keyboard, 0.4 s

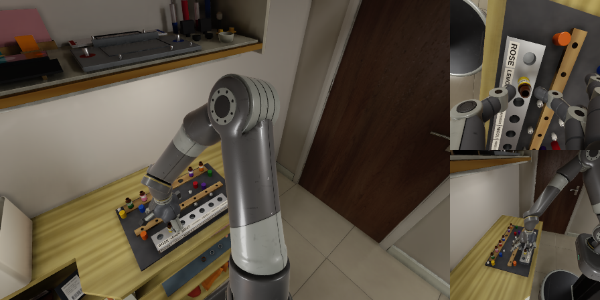R -221 754 439, -6 100 4, -74 -8 67, 29, tips 0 -27 176, 30 103 173, 0 25 178, -30 100 174. Base. Camera 841, 0 65 76, 100 0 0

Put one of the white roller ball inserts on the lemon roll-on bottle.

> d1 r35 w11 q11 z4 index 0 13 -11 ring 0 15 -11
